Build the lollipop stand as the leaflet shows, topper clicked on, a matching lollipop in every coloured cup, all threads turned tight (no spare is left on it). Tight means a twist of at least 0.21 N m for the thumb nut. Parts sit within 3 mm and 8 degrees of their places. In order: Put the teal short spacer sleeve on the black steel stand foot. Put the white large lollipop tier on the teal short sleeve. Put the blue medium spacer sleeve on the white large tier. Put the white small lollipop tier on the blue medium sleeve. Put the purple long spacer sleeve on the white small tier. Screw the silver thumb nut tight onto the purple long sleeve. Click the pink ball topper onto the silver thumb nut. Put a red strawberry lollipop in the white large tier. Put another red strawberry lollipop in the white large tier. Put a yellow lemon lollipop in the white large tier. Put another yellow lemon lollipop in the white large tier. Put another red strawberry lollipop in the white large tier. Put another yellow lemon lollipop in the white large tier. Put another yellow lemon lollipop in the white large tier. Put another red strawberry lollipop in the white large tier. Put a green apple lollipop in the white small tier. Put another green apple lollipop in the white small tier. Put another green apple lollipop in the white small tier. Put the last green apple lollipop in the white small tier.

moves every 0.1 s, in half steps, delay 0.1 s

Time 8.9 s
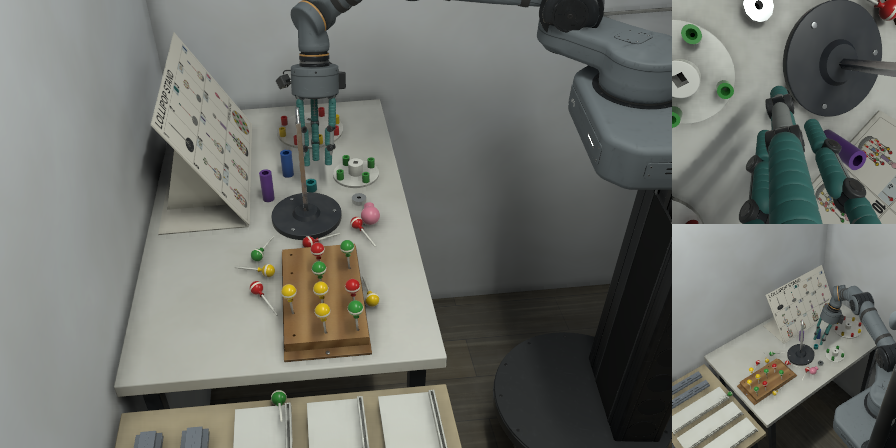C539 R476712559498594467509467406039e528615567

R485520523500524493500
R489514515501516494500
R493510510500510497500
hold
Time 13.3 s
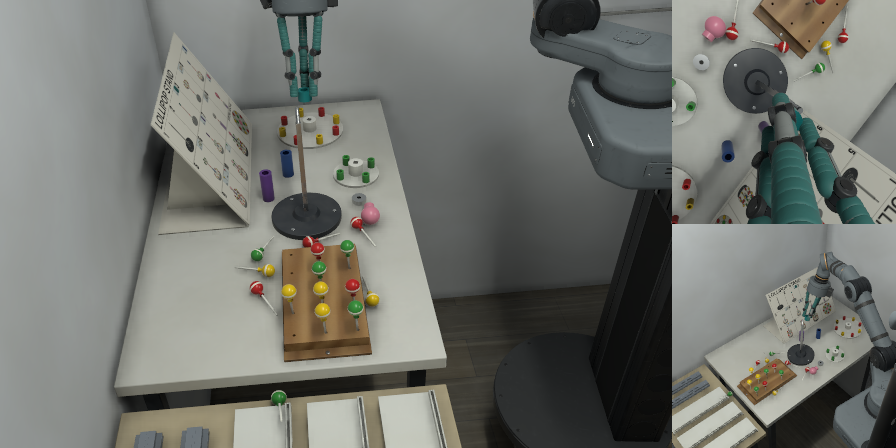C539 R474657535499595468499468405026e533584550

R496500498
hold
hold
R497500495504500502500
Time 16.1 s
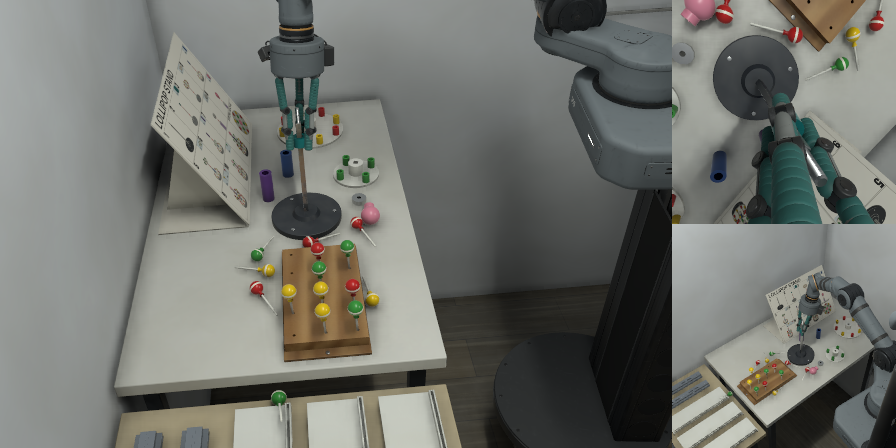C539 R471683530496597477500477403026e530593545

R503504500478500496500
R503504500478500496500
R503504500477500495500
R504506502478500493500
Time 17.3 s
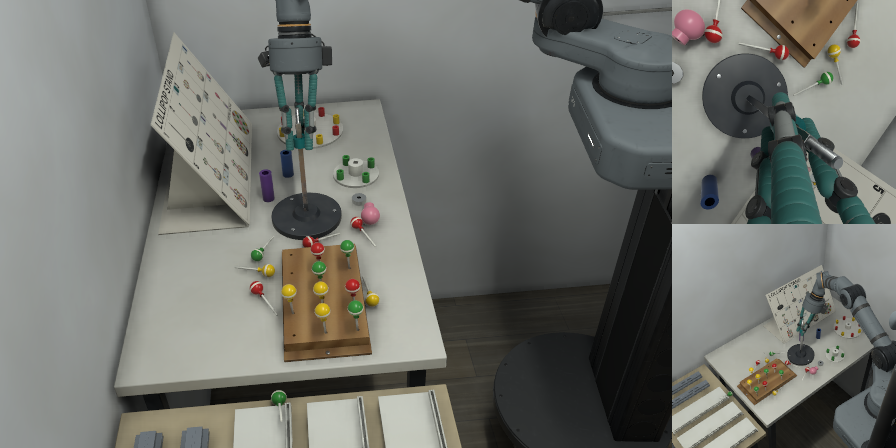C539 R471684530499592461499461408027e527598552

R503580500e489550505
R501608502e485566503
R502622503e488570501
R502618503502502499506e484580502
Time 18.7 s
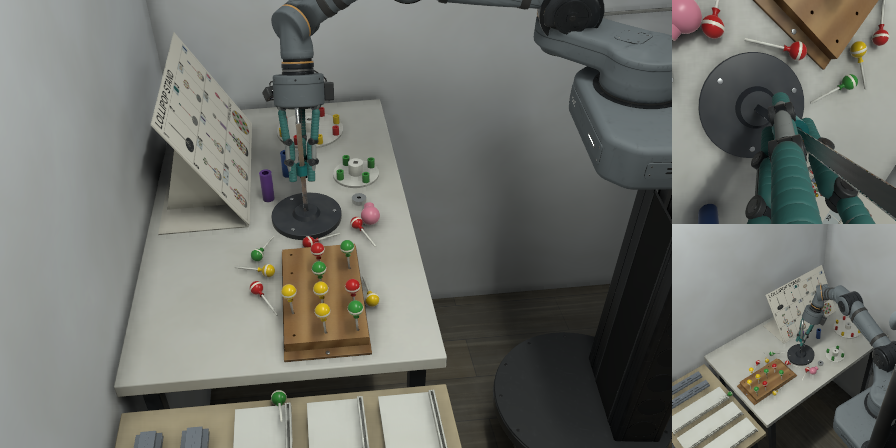C539 R471704530499591459499459409027e524612553

R498532501
R500530503
R500524503
R500516500
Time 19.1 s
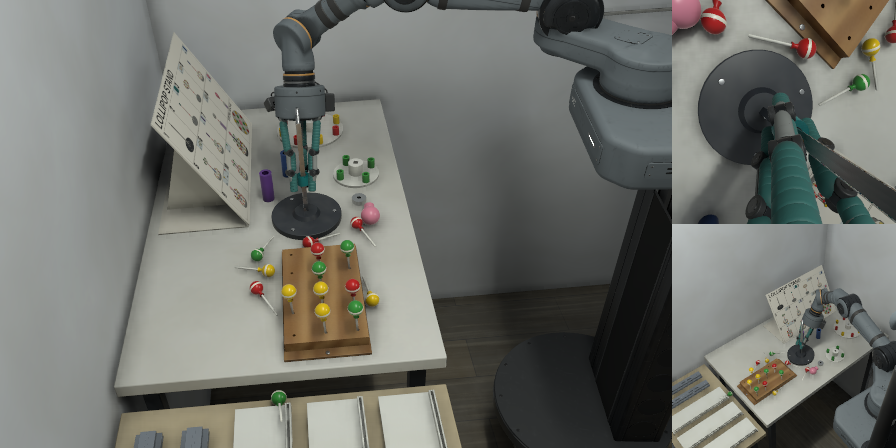C539 R471710530500591459499459409027e523616553

hold
hold
R498512501
R498524501
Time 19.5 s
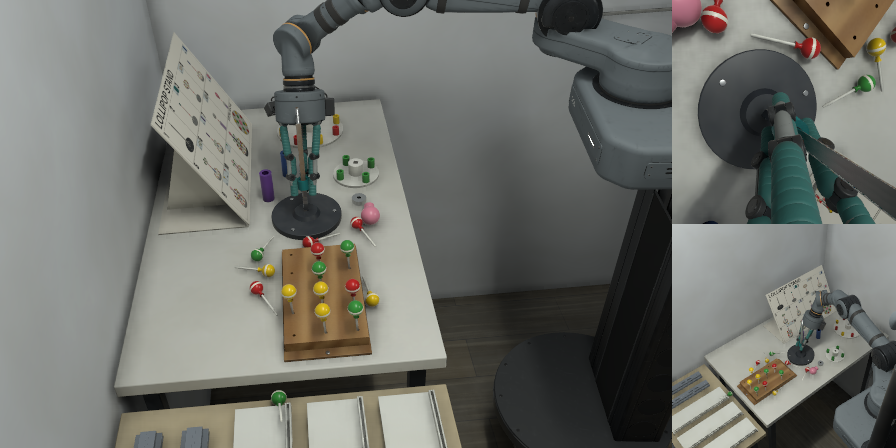C539 R471711530500591459499459409027e523617553

R498532501
R498534501
R500530500
R500524500
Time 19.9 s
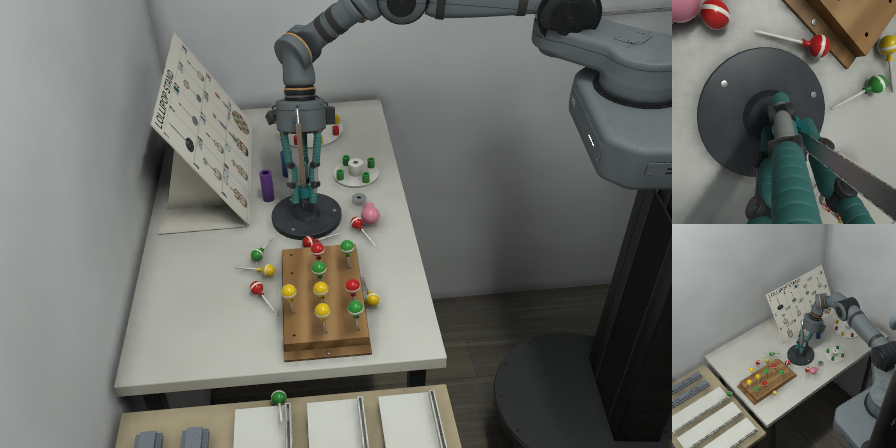C539 R471717530499591459499459409027e522621553

R500516503500500500500
R498508501
hold
R500506500
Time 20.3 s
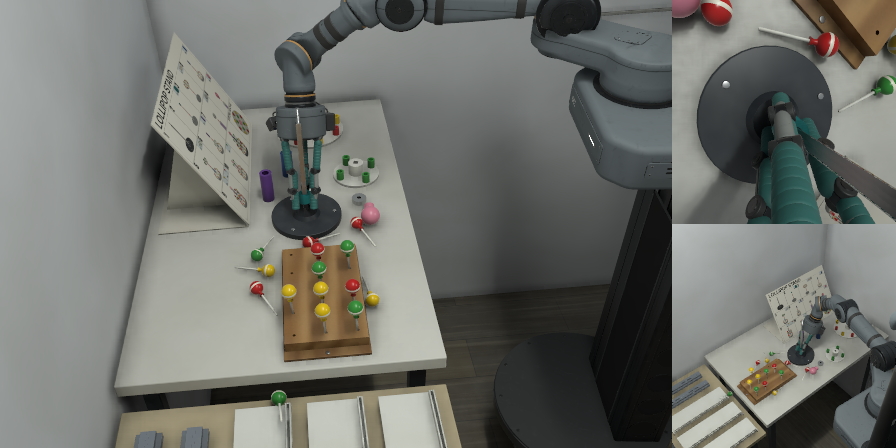C539 R471720530500591459499459409027e521623553

hold
hold
R500506500500500500509
hold
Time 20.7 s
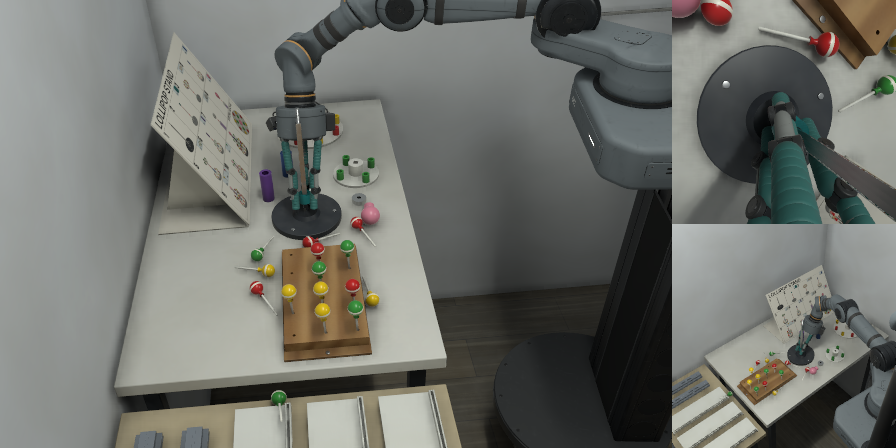C539 R471720530500592460499460408027e521623552

R500506500500500500510
hold
hold
hold
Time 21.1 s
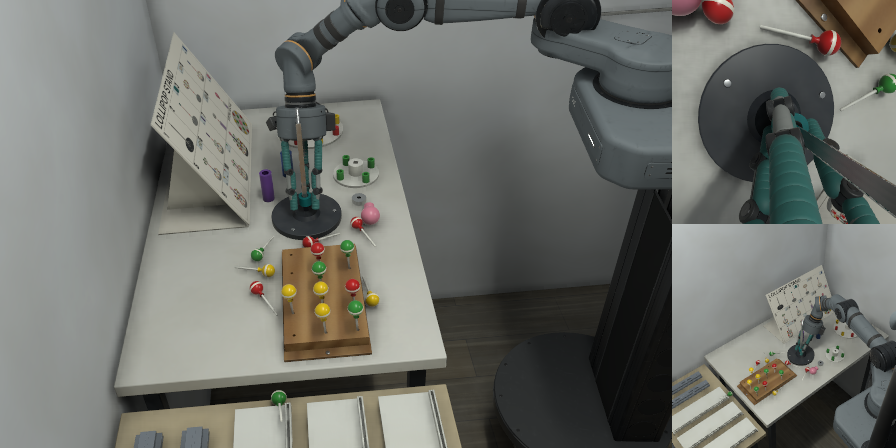C539 R471720531499592460499460408036e521623553

hold
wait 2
R500504497499498498496
hold
hold
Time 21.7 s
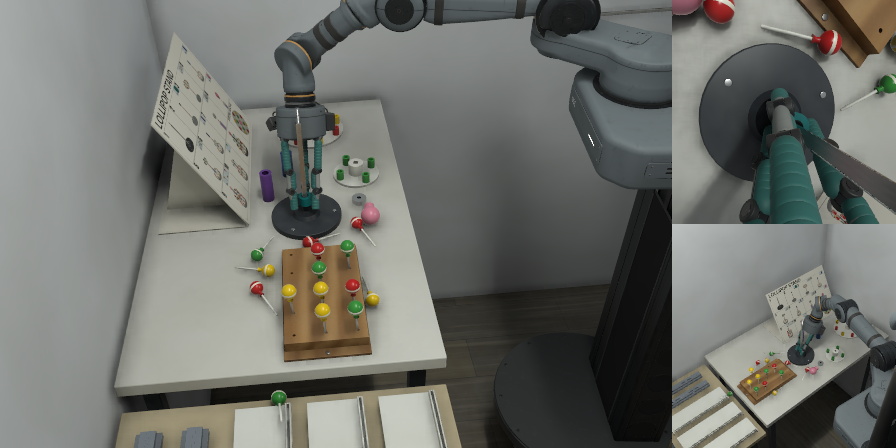C539 R471720531500592460499460408033e521623553

R499504496498500501503
hold
R499504496500500500504
hold
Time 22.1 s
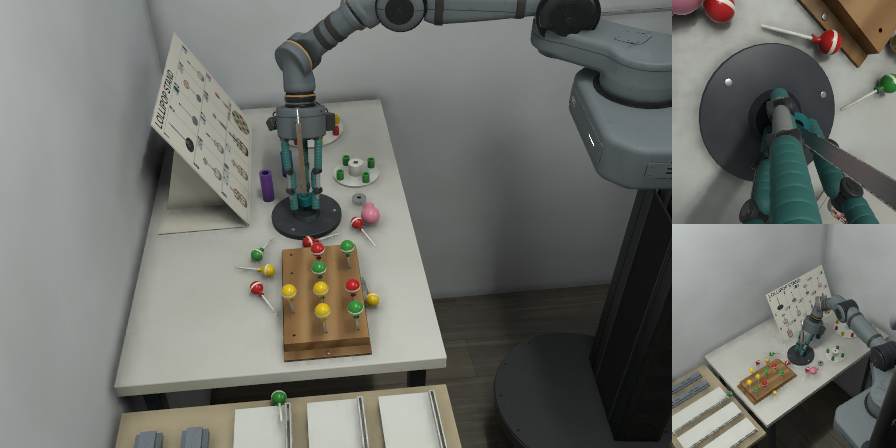C539 R471720531500592460499460408037e521624553

hold
hold
hold
R500498497
R500494497
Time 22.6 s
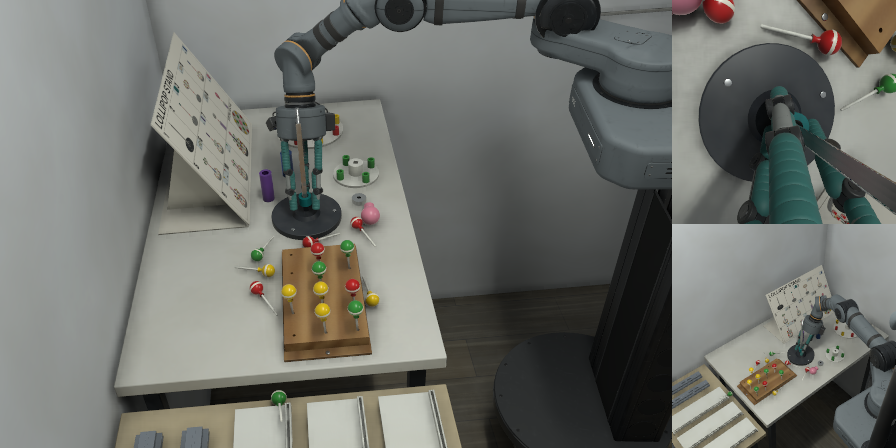C539 R471720531500592460499460408038e521623553

R500488503
R502484506
R501482509
R500480507
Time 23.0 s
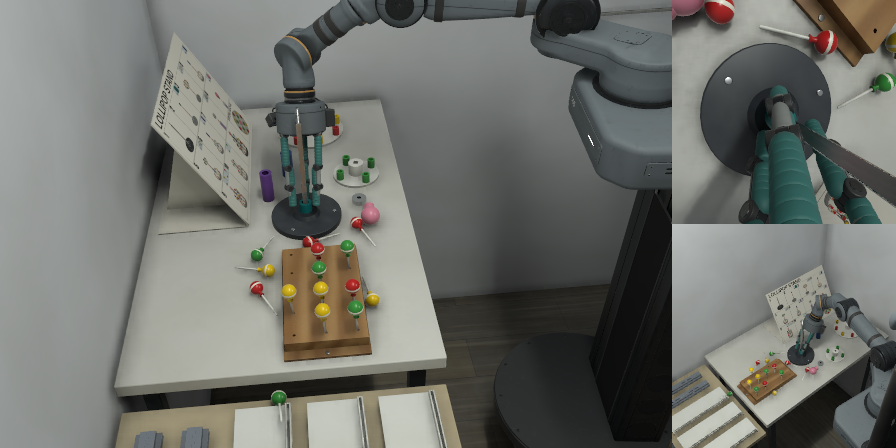C539 R471718531500592460499460408040e521622553

R500482510
R500484510
R499490506
hold
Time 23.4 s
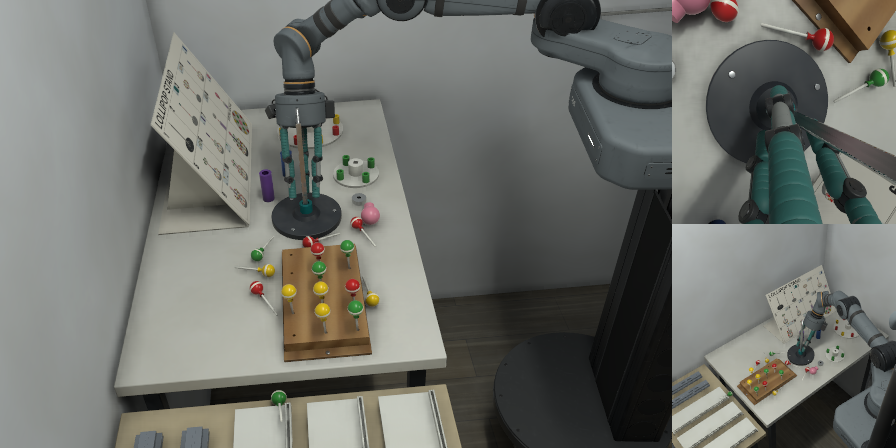C539 R470714533500592460499460408040e522619554

hold
hold
R500500503501496502511
R500500507501492504500e506504505
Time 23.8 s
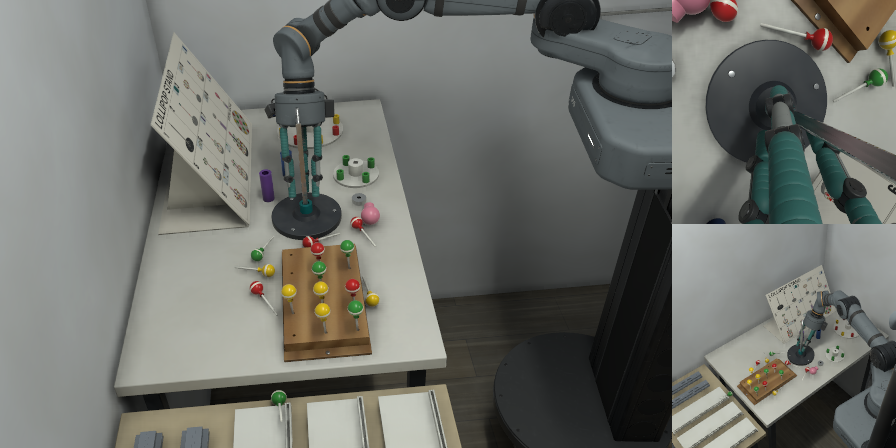C539 R470714533500592460500460408040e522619554

R500498510503486508500
R499498516504478509500
R498498518508472511500
R498500521509468513500
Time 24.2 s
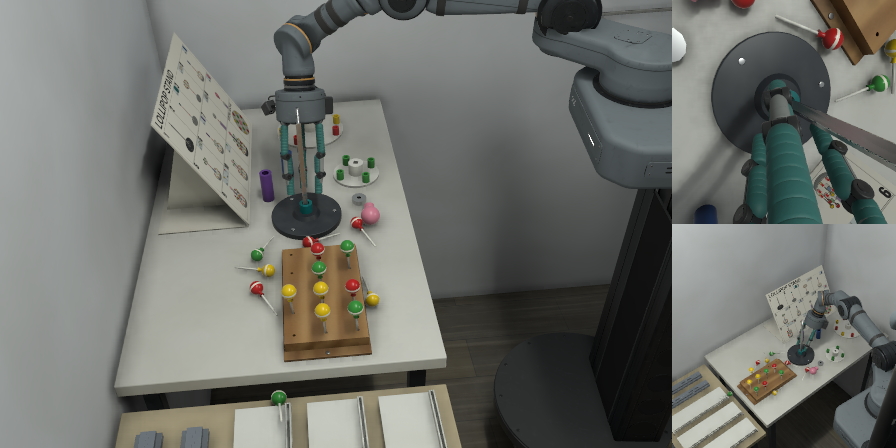C539 R470714536499593463517464408051e523619555

R499498523508466514500
R499498526508466514500
R499498526509466513500
R499498523508466511500
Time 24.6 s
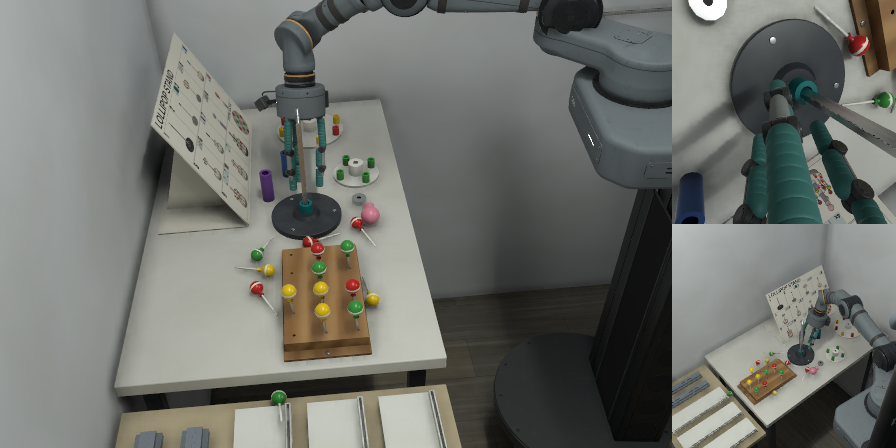C539 R470713541498595468540472413051e523618556

R498498521510464510500
R497498524510464510500
R497498524510466510500e507502503
R497498524510466510500
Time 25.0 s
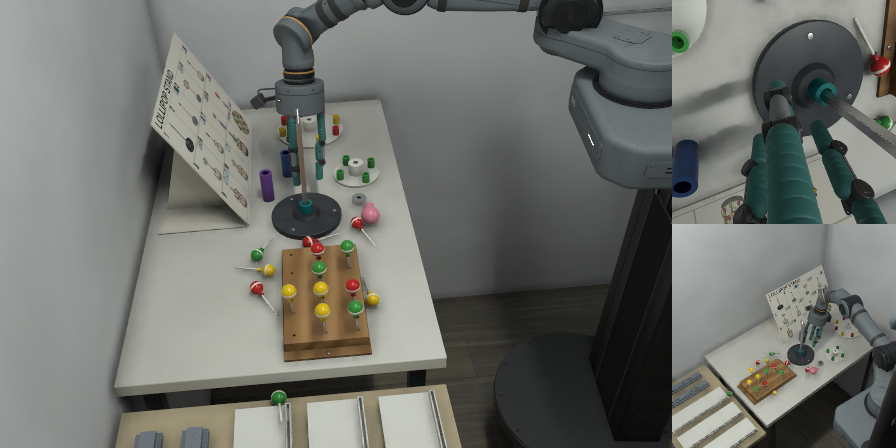C539 R470713546498597474564481425051e524617556

R499498523510464510500
R499498523509464509500
R500498524509466509500
R499496526509466509500
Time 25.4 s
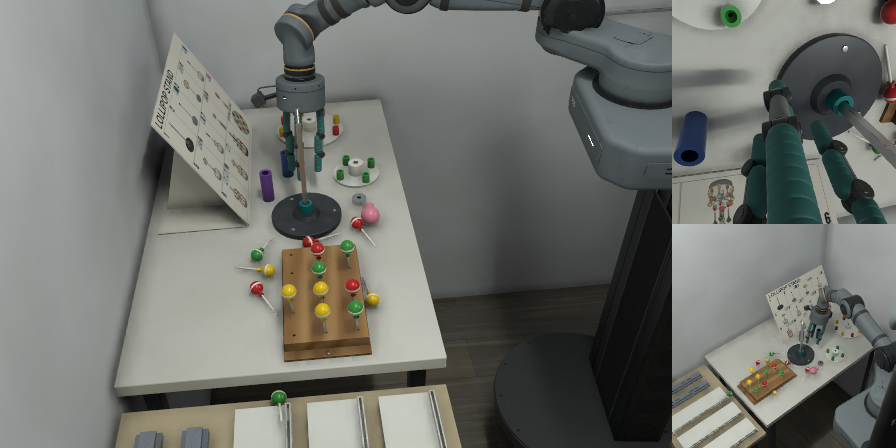C539 R469712552497598481584492447051e525616557

R501496526510464507500
R500498524509464506500
R500498524511464505500
R500496527511464505500
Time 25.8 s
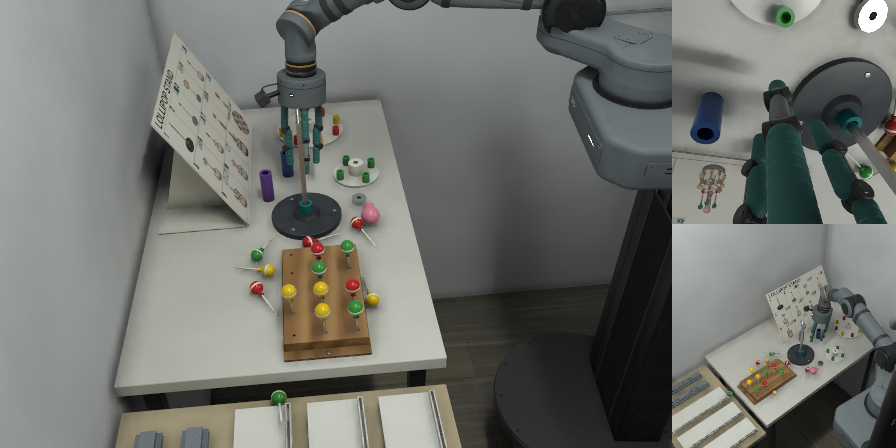C539 R469712556496599486595499468051e526615558

R499496526511464505500
R500496527511464505500
R501498526510464503500
R501498526510464503500
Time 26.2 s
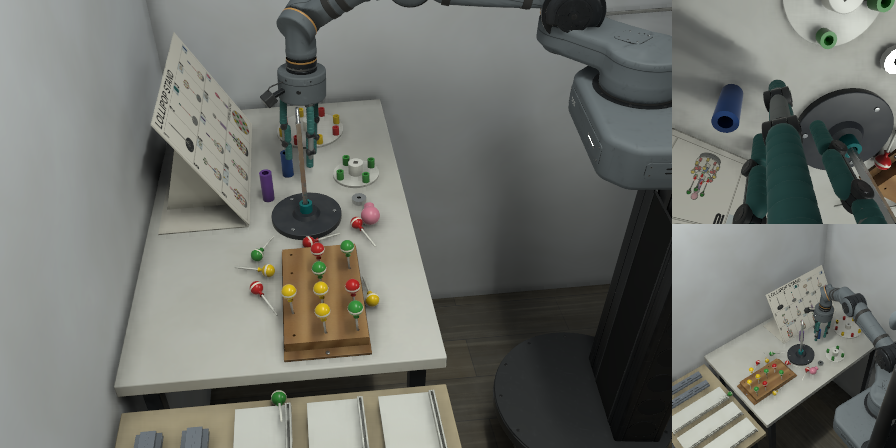C539 R469711563495600493600505498051e526614558

R500496527510464503500
R500496527511464502500
R503496528511466502500e506502505
R501498526510464500500
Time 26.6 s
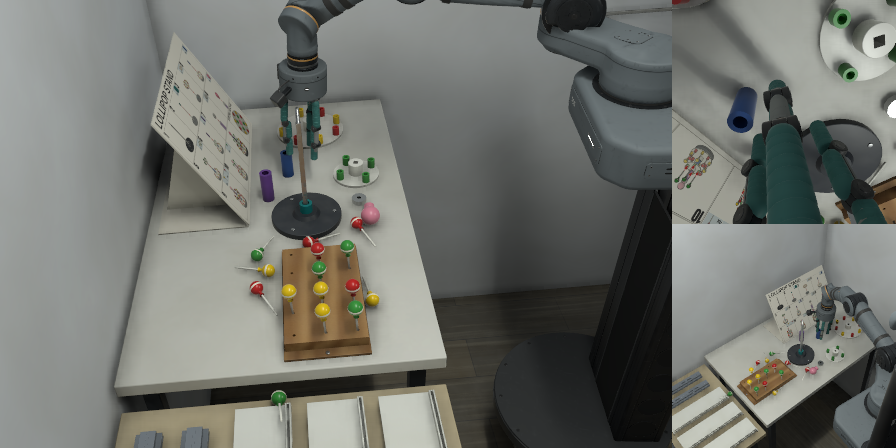C539 R469710568495600499597506522051e527613559

R501498529510464500500
R501498529510464500500
R501498529512464499500
R499498530512464499500
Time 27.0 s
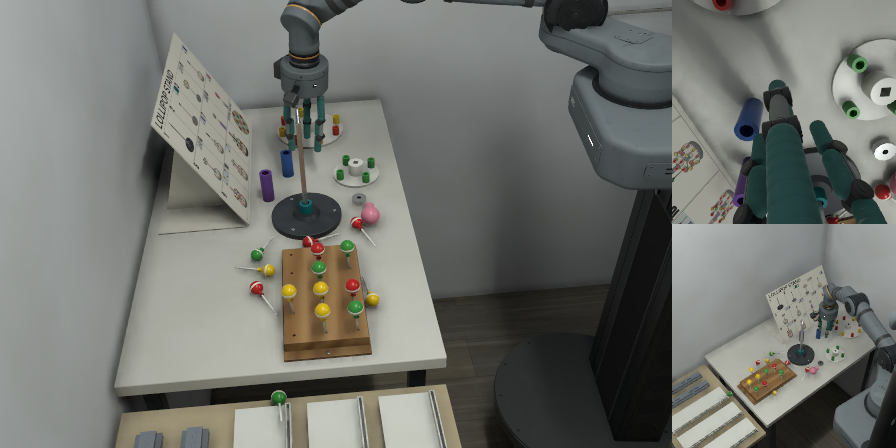C539 R470710574494600505588503548051e528613560

R500500532510464497500
R500500532510464497500
R500500532510464497500
R502498533512466496500
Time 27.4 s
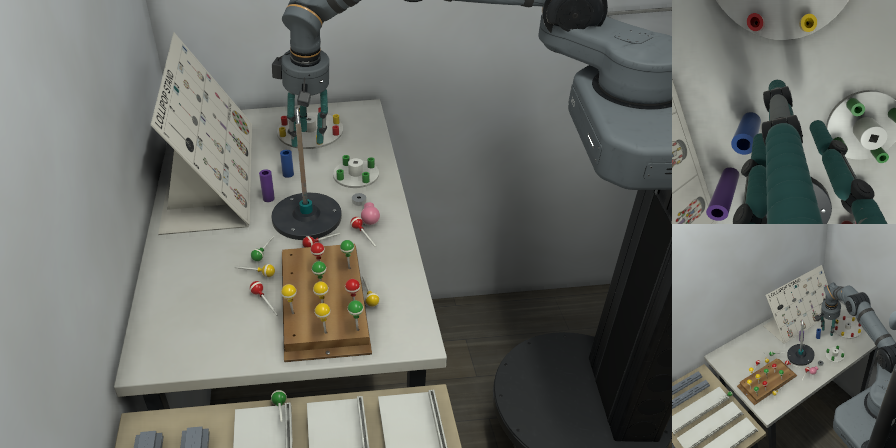C539 R470710582493599511569497572051e528613562

R503500532512466496500
R501500529511464495500
R500500532511464495500
R499498533511464495500
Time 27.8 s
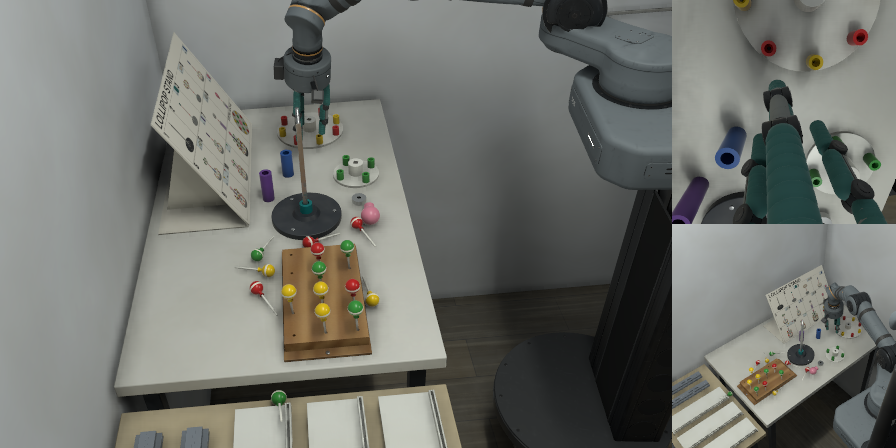C539 R470710588492598517550489586051e528613563

R501500536513466494500
R502500540513466494500
R502500545511464492500
R503500549511466492500
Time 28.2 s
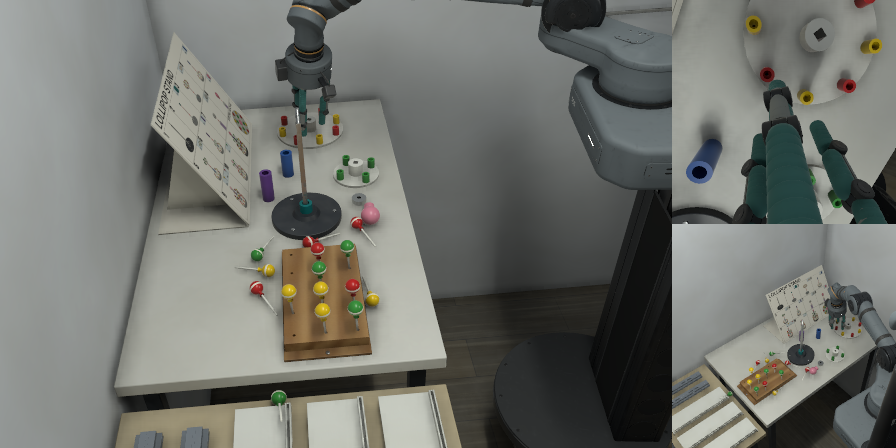C539 R470710596491597523525480595051e528613564

R502500555511466492500
R502502555511468492500
R502502550510474493500e501520519
R500500542508480494500e503520515
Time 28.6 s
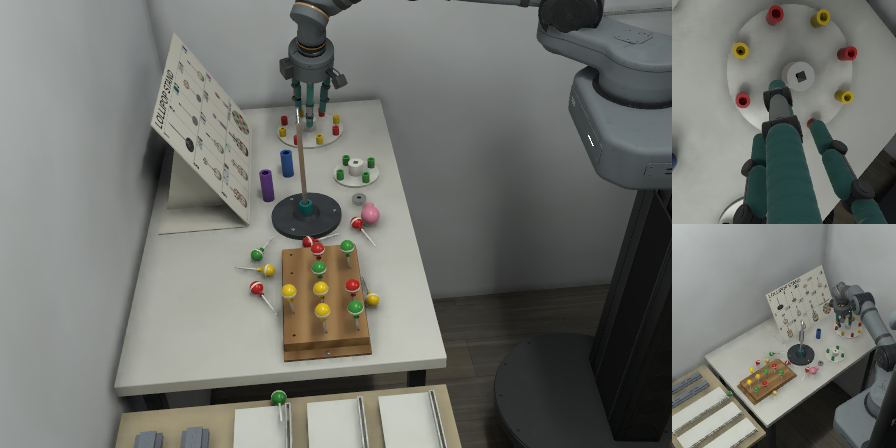C539 R471710607491595529500471596051e529615568

R502500530505486497500
R500500517503490498500
R500500507
hold
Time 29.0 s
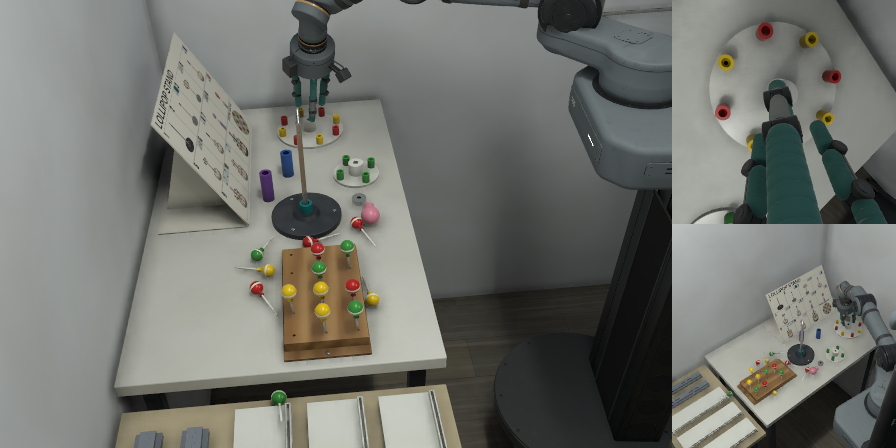C539 R471710613490595531489468594051e529618571

hold
hold
R498508504
R497518507
R494534512
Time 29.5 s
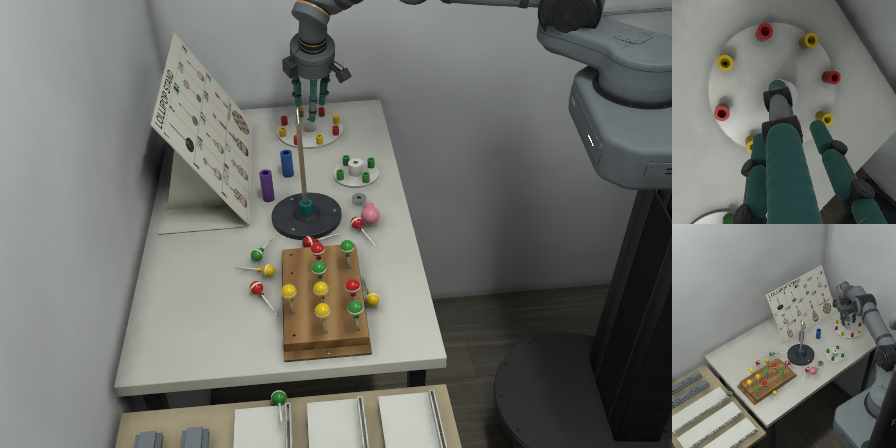C539 R471710613490595531490468594051e529619571

R490544517
R493548517
R492540513
R494526509503502500500
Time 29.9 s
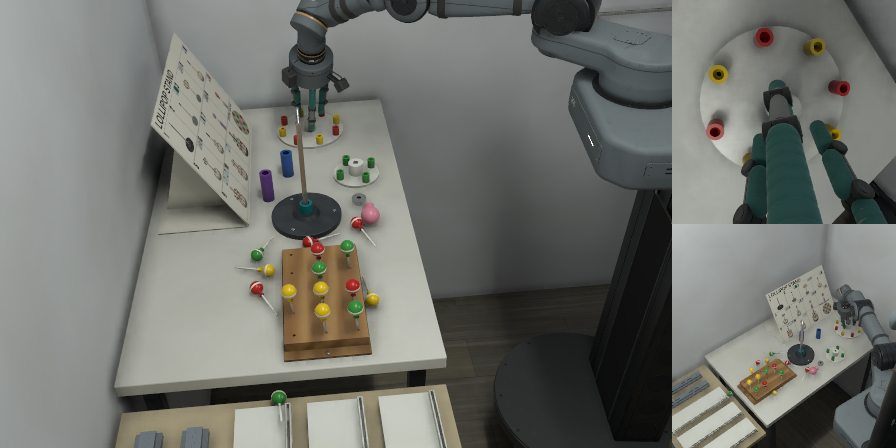C539 R470719616491595531490469594051e527629571

R497514507
hold
hold
R500500500
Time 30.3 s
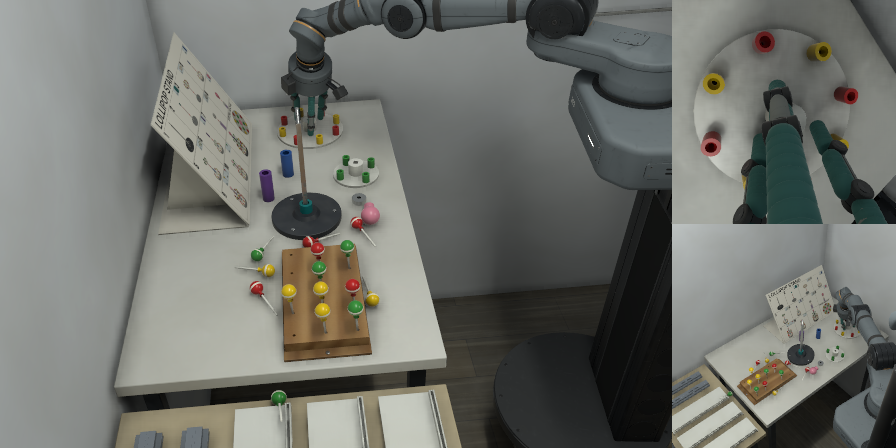C539 R469723617491594532491468594051e526635570

R500500500500500500477
hold
hold
hold
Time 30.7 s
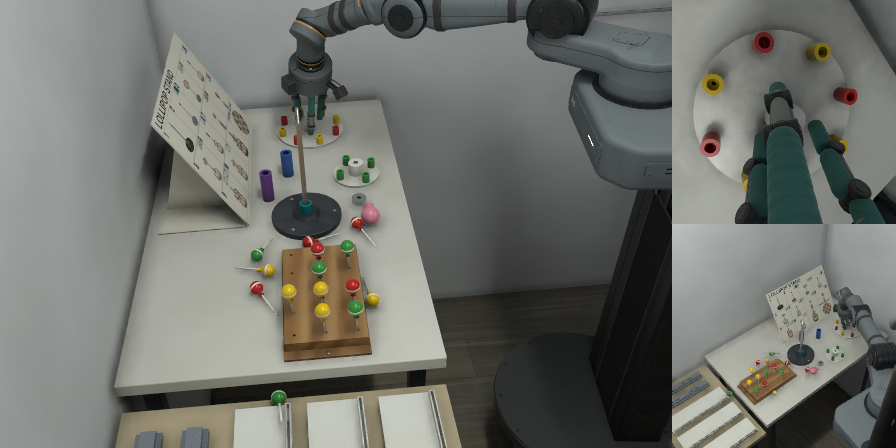C539 R469723618491594532491468594040e526635570

hold
hold
hold
hold
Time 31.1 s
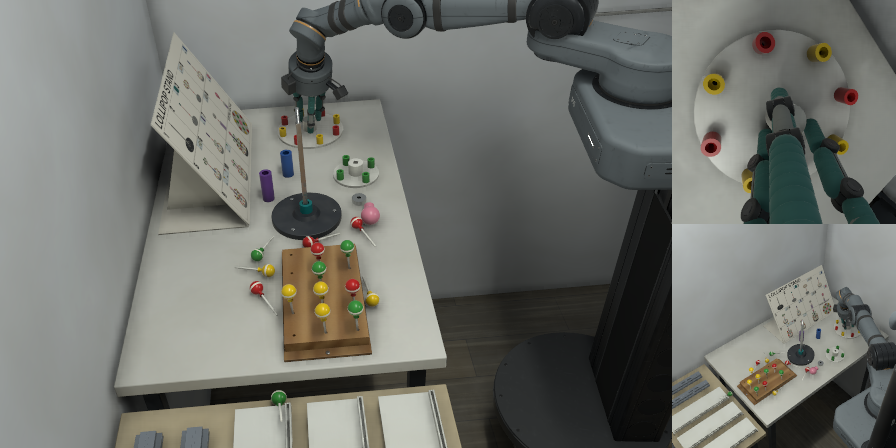C539 R469723618491595531490468594036e526635570

R500494500
R499484498500498500500
R497466490500496500500
R497450478500494500500
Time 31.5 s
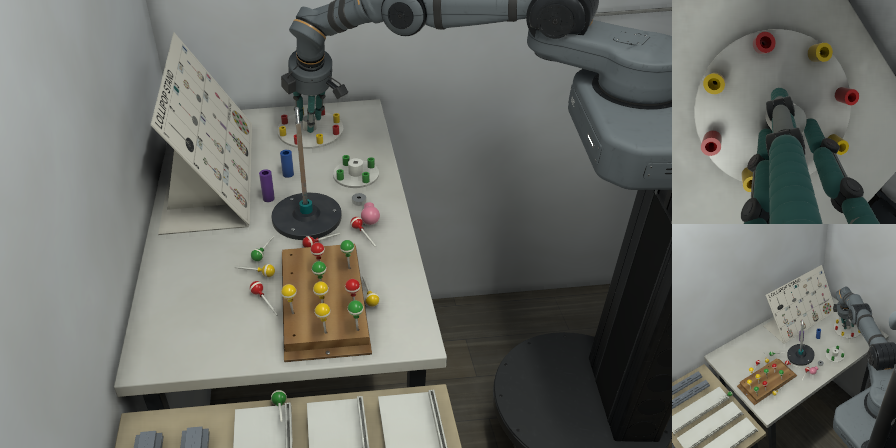C539 R469721617491595531490468594035e526633570

R497434458500490500500
R498424438499484498504
R497420426499482498500e516416471
R496420422499482498500
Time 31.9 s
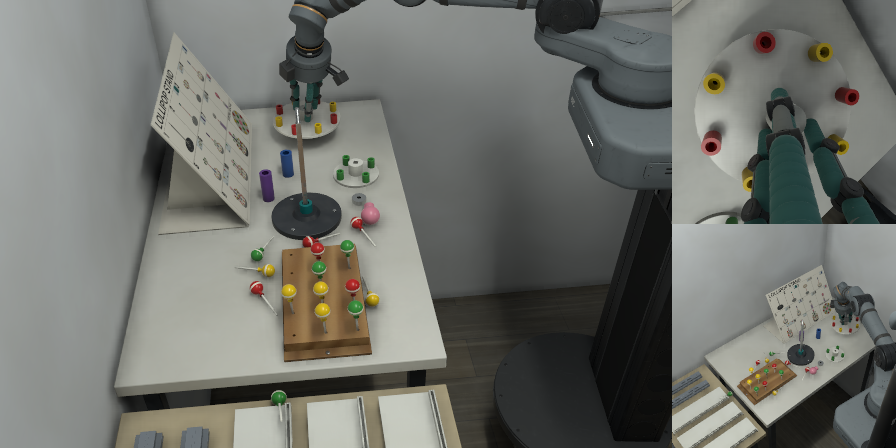C539 R468709609488594531483467593035e528616568

R496422422499484498500
R495424420498484497500
R495426420498484497500
R494426419499484498500
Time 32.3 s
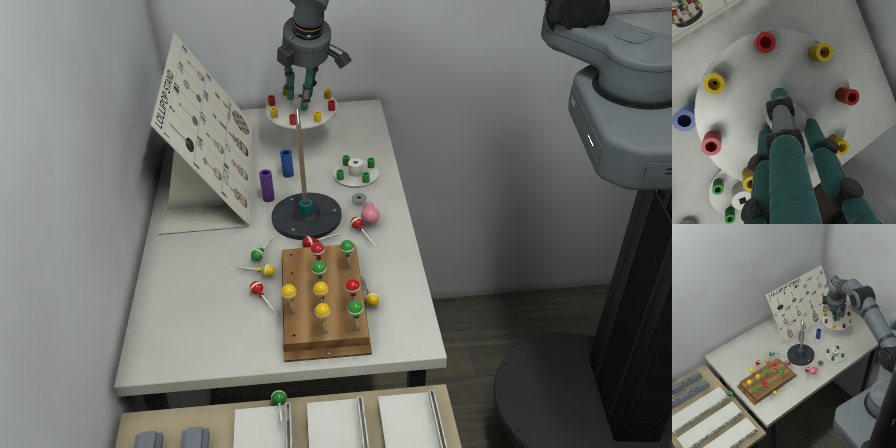C539 R467692593485594529471468590035e532600560

R494424419500484500500
R492424420500484500500
R493426421499486498500
R490426421500486497500
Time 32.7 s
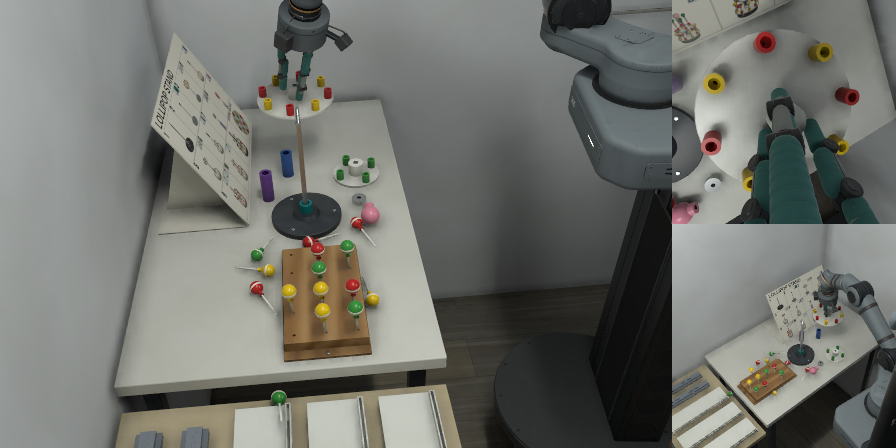C539 R466676575481594527460468586035e536588551

R492428423502486499500
R491430425500486500500
R495440437500488500500e505482469
R495452452500492500500
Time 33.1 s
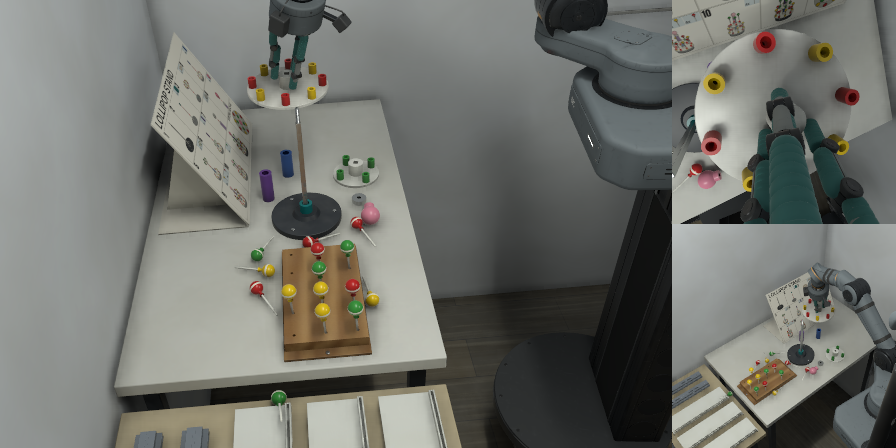C539 R465661559479594525451468581035e538580542

R495468469500496500500
R496480481500498500500
R499492491
R500496497
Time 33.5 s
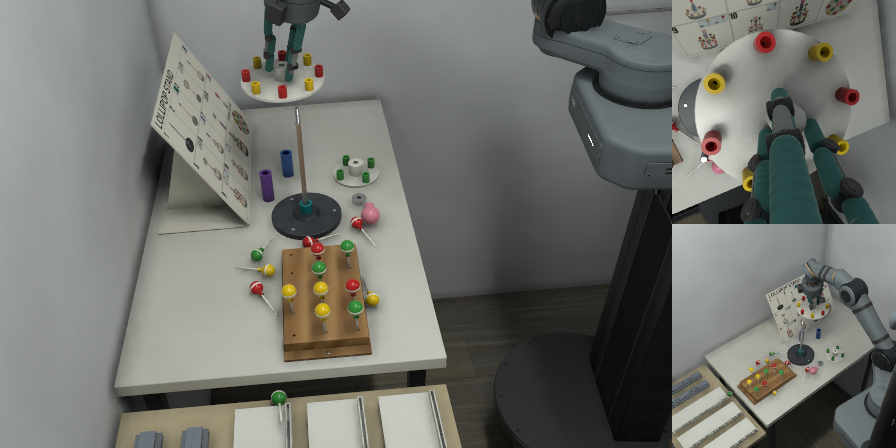C539 R464653551478595524448468579035e539578538

hold
hold
R504500488
R510500473
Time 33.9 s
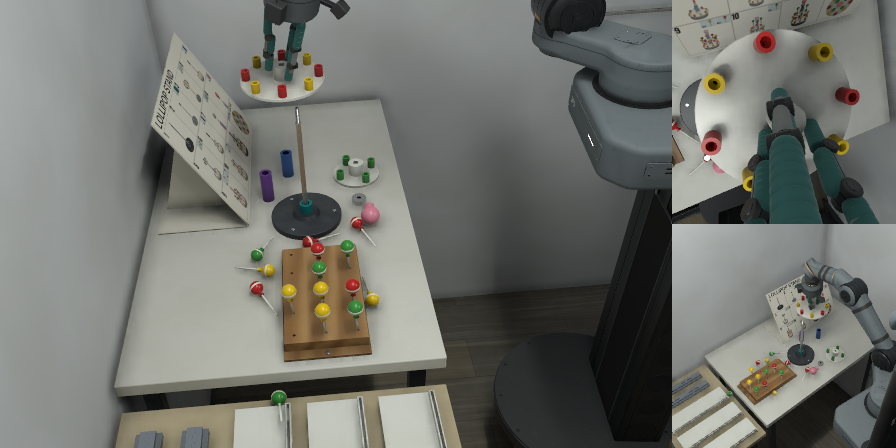C539 R464653551478595524448468579035e539578538

R518500450500498500500
R526502433499498498500
R527502424498500497500
R523502429
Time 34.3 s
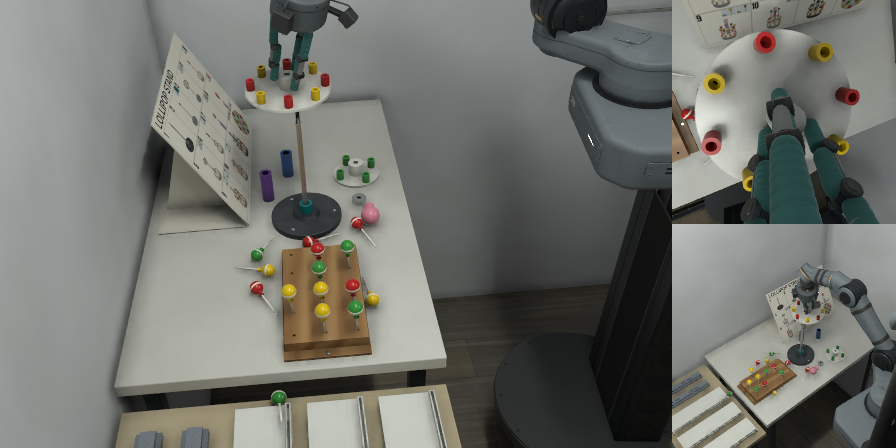C539 R468653539478595524447468578035e541576534

R517502448496500498500
R512500469
R506504488
R502508496
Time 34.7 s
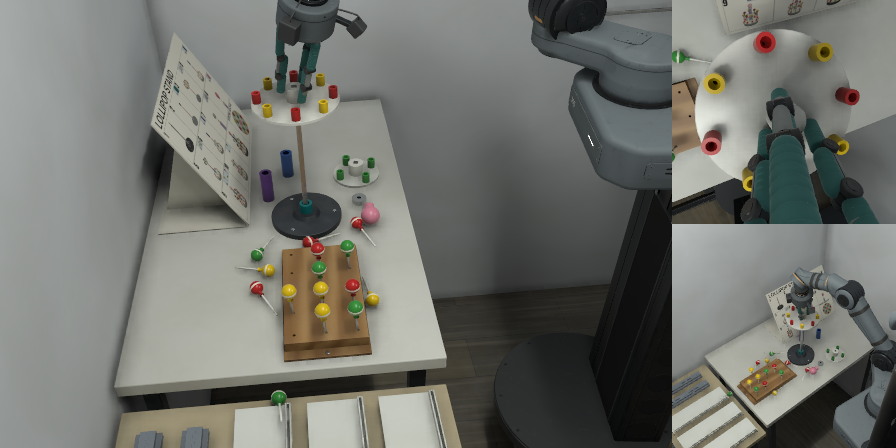C539 R472654530479595522447470579035e543574529

R499512498
R500514500
R501514502
R500514500
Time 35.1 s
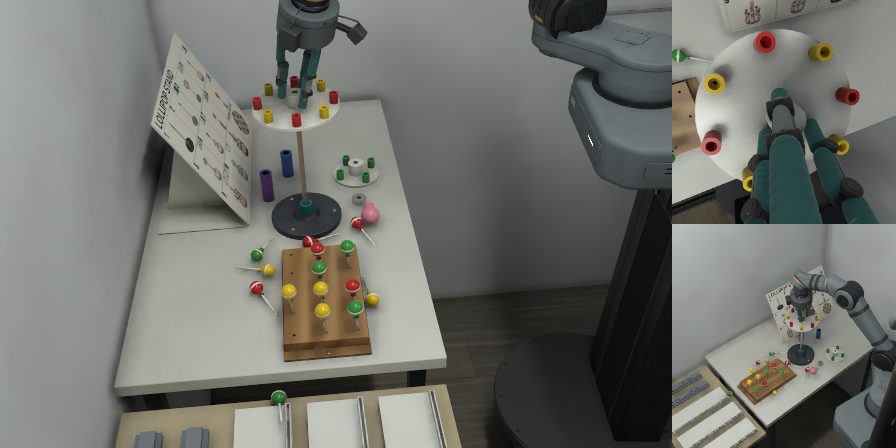C539 R472657529479595522447470579035e543575529

R500510500
hold
hold
hold
R502508499
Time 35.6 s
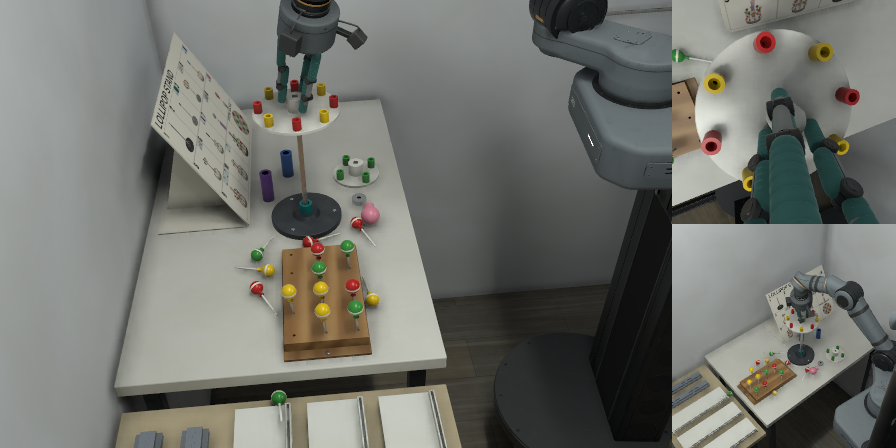C539 R472658529479595522447470579035e542575529

R502520499
R500530500
R500532500
R500526500
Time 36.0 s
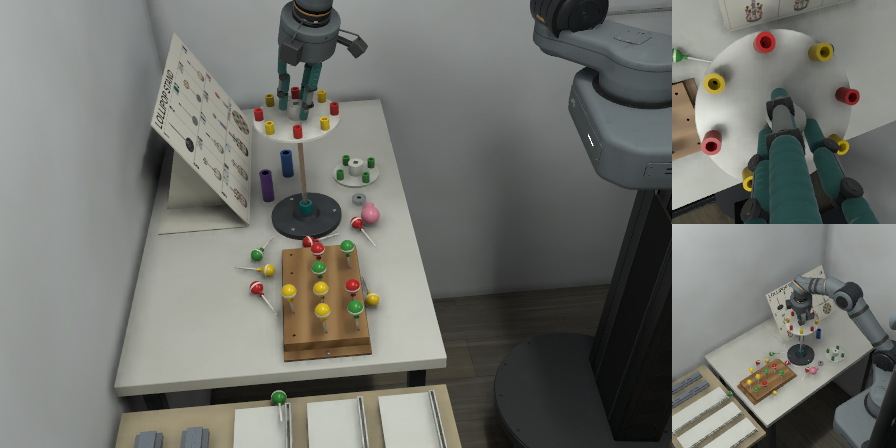C539 R472663529479595522447470579035e542577529

R500516500
hold
hold
hold
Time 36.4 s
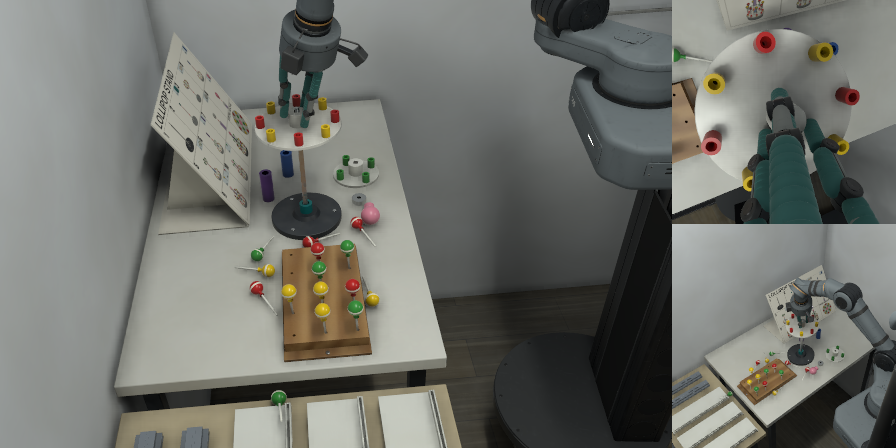C539 R472666530480595522447470579035e541578529

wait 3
R499498498
hold
hold
R499516498501500502500
R499538498504500502500e495524496
R499570498508500501500
R498592497511500502500
